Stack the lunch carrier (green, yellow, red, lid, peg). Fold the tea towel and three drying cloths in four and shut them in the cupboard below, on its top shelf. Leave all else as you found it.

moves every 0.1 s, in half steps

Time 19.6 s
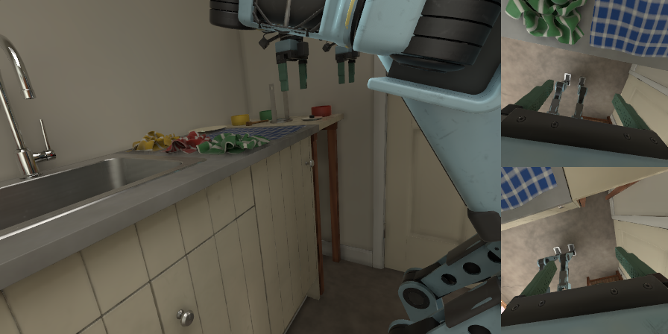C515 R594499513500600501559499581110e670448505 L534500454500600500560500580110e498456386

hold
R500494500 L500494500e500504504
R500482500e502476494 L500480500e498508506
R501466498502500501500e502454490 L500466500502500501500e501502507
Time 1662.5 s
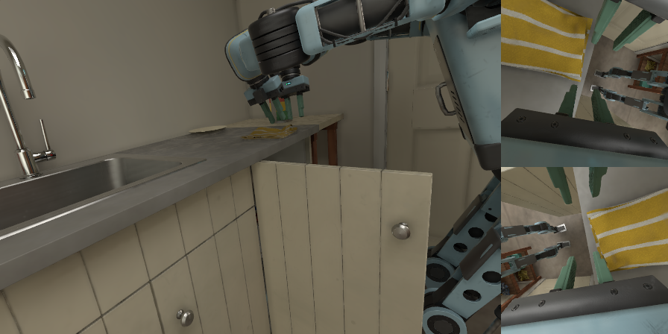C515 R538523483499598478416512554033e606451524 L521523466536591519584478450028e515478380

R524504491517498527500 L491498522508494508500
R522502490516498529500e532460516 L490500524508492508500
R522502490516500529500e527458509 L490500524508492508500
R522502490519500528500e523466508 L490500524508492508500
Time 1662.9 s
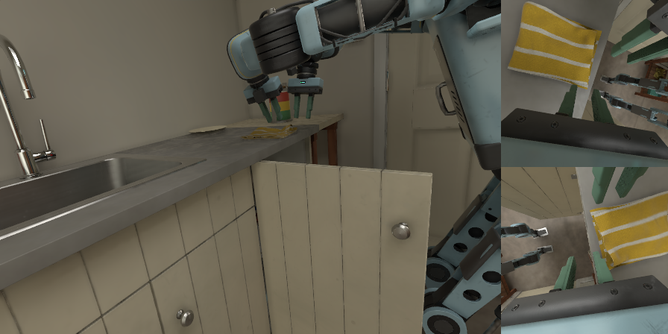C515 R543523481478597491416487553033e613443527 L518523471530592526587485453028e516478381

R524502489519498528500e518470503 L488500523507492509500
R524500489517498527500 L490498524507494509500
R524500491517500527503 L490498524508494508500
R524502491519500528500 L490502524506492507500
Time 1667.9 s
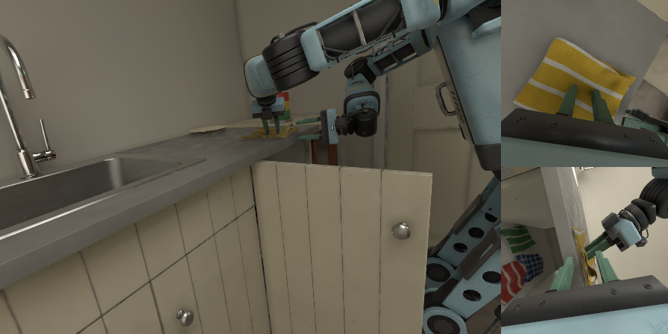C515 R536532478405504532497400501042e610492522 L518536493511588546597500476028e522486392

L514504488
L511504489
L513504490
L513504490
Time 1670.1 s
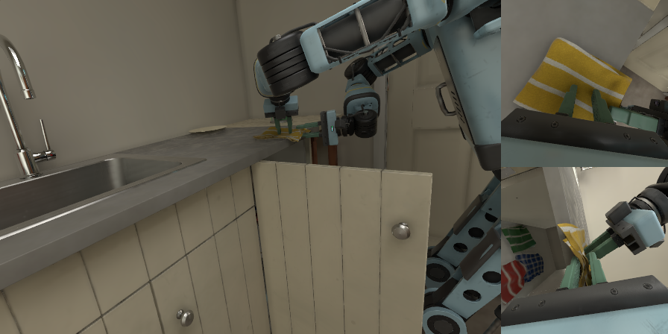C515 R536534478405504532497400501017e610493522 L528536486511588546597500476028e519488383

R500508500500500500492
R500508500
R500508500500500500495e509514499
R500508500
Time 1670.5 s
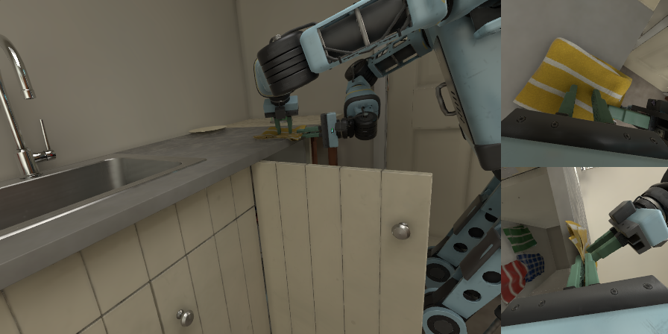C515 R536535478405504532497400501004e611494522 L528536486511588546597500476028e519488383

R500508500
hold
hold
L500504500
hold
L500502500
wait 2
L499498497
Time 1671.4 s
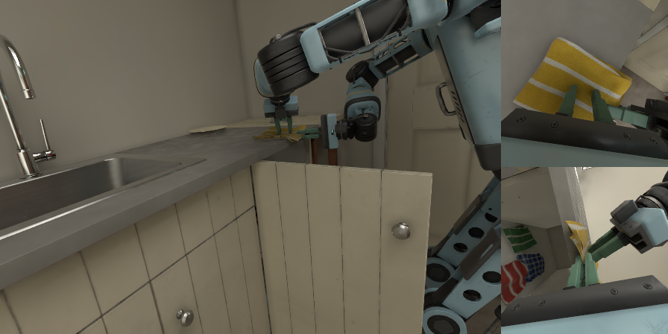C515 R536536478406503533497400501004e612495522 L528536486511588546597500476028e519488383

L497490497
L496476494
R500500500 L493460491
R501498498 L491450485
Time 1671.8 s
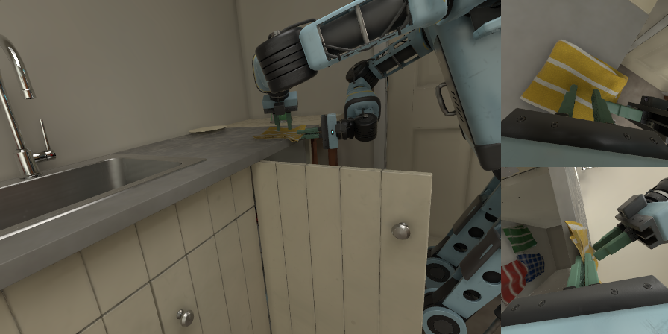C515 R536536478405503533497400501004e612495522 L527531484511588546597500476028e518486382

R502494496499500497500 L489446480498502499500
R505486493498500495500 L490442472
R508478492498500495500 L488440462500502500500
R511474489499500493500 L488442456500504500500e484466461
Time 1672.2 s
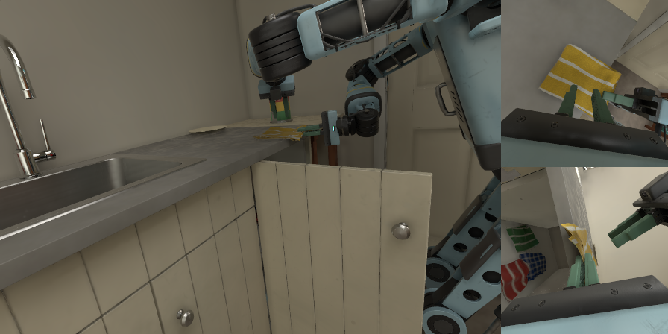C515 R537533476406506532494400502004e612494523 L525519478512588545597500475028e515480376

R512472488497500492500 L487440453
R512472488497500492500 L487442453500504500500
R512472488497500492500 L487444453498504499500
R512474488497500492500 L485442452500504500500
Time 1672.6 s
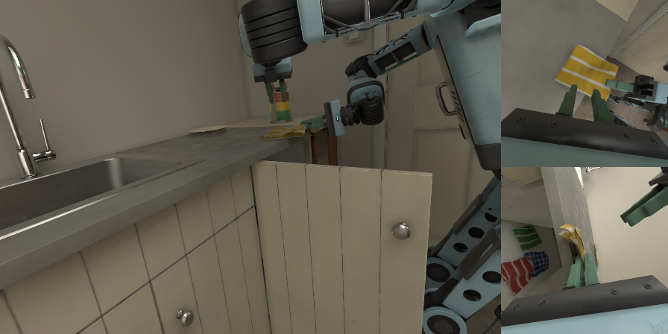C515 R540527474406513532488401504004e612490524 L522506468513588545596500472028e512473368

R513478486497502492500 L485444448500504500500
R514488482499502493500e488492493 L482450445
R516496478499500493500 L481454442500504500500
R517504477499500493500 L480458439
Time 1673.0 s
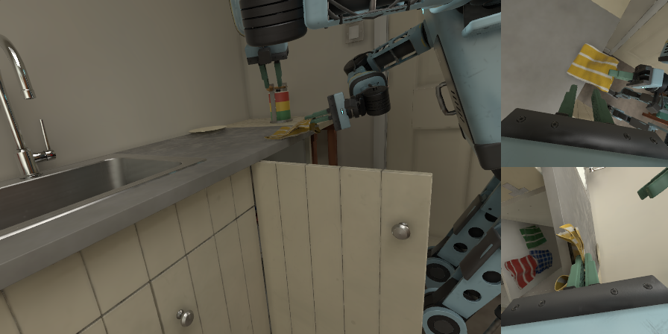C515 R543524470407519532482402506004e610489523 L518495456514588545595500470028e511469357

R517508475498502495500 L478460439498504499500
R517508477498502495500 L478460439498504499500
R516510478498502495500 L478462439500504500500
R516514478498500495500 L478462439500504500500e506480450
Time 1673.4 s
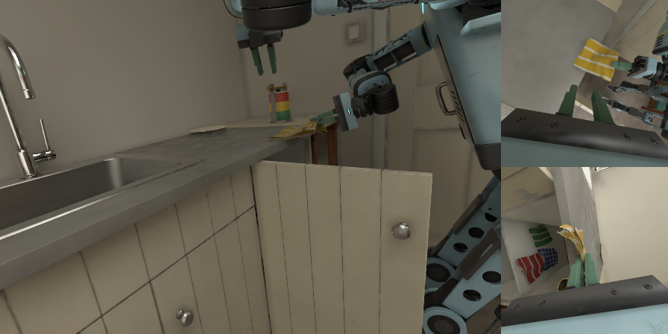C515 R547526465409523533478403508004e608492520 L513486442515588544594500467028e512466346

R513520479498500495500 L479466441
R506532485 L481470448500502500500
R498544488e494522482 L485478454500504500500
R491554492e494522482 L486480457
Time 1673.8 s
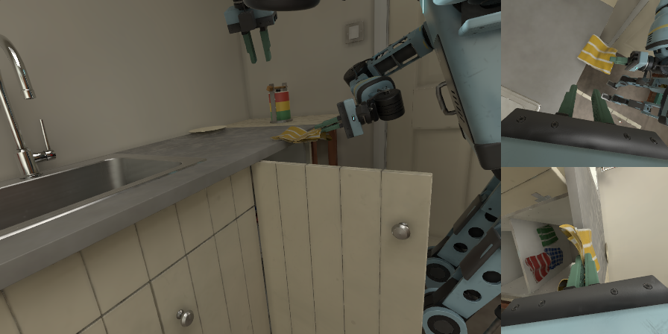C515 R548533461409525533476403509004e607497516 L509479430516588544594500465028e513463337

R489558495e499526482 L486482457500502500500
R489560495e503528484 L487482460500502500500
R490558493e503528482 L487482460498502499500
R491554496e503526482 L488484462498502499500
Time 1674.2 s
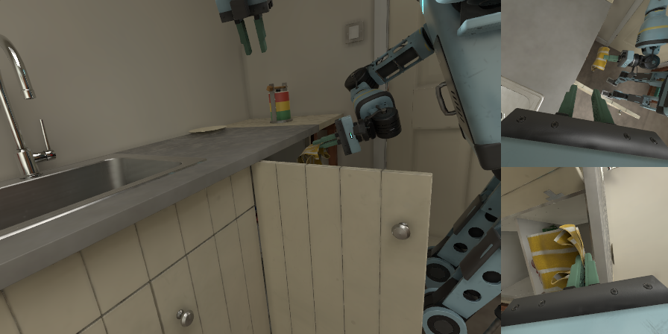C515 R546544460409525533476403509004e607503512 L507476422517588544593500464028e515462331

R491548496e503522484 L488488467500502500500
R494532498e500514489 L492492477
R499518497 L497496488
R500508500
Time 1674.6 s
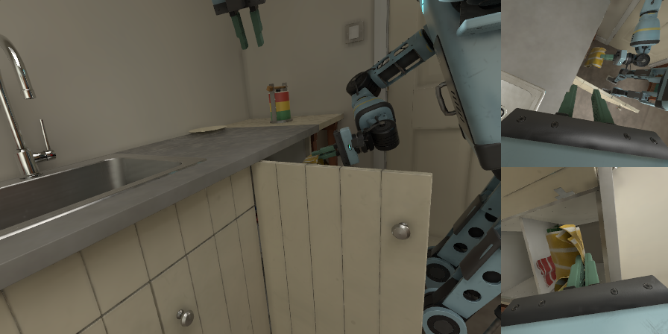C515 R544553459409525533476403509004e608507510 L505473416517588543593500463028e516461328

L500500500
L500500500
hold
hold
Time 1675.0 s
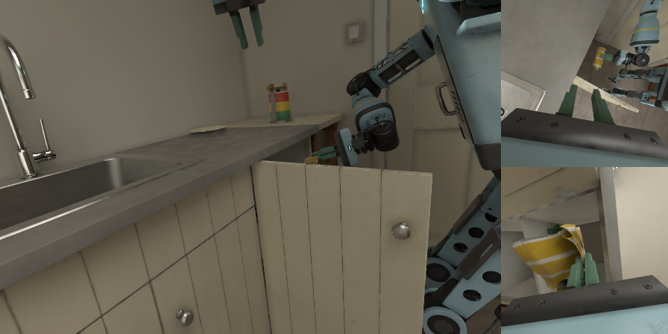C515 R544553459409525533476403509004e608507510 L505473416517589543593500463028e516461327

hold
hold
hold
hold
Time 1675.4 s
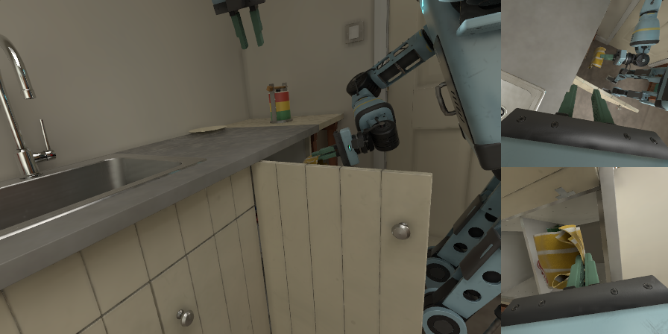C515 R544553459409525533476403509004e608507510 L505473416517589543593500463028e516461328

R501508498499500497500e516526504 L499510502e496514505
R502524496e535562509 L497524501499502497500e491538511
R503538497498500499500e546590509 L497538501e484562517
R501542498e547598507 L497542501e485570515
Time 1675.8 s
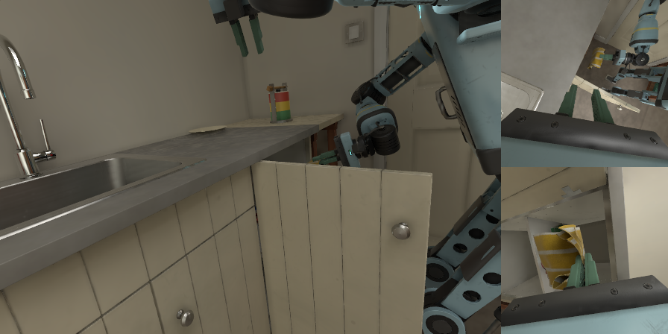C515 R545557459410527533474404510004e614518511 L504477416519589543592499462028e515469330

R501548498500500500500e548600501 L500550500e486572512
R501546498e542590498 L503548499500500500500e489566511
R500538500e531576498 L502540501e489558511
R500536500e527570498 L500536500e489552511
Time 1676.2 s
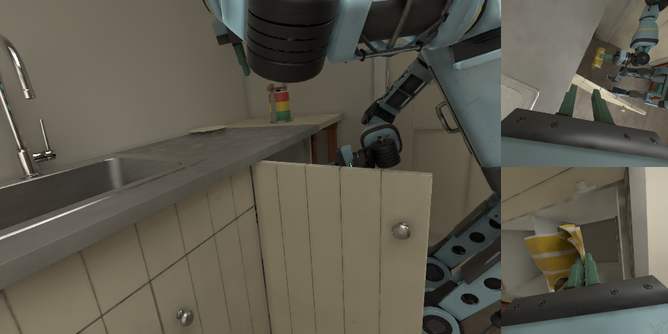C515 R545569459410528533474404510004e623538511 L504489416519589543593498462028e512484332

R500538500e528570497 L500538500e492554509
R498536499e528568495 L501536498e492552509
R500538500e527566492 L501536498e492550508
R500538500e527564492 L500538500e492550508
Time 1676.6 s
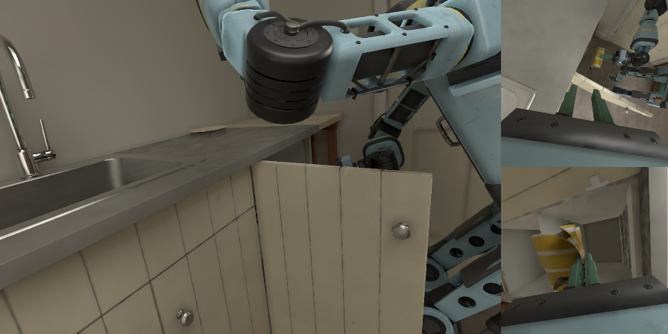C515 R545577459410528533474404510004e629553509 L504497416519588543593499462028e510495333

R500538500e528562490 L502540501e494550508
R498536499501498503500e527560488 L502538501e494548508
R498534499e527558488 L500536500e494548508
R500536500e529558484 L500536500499500502500e494548508
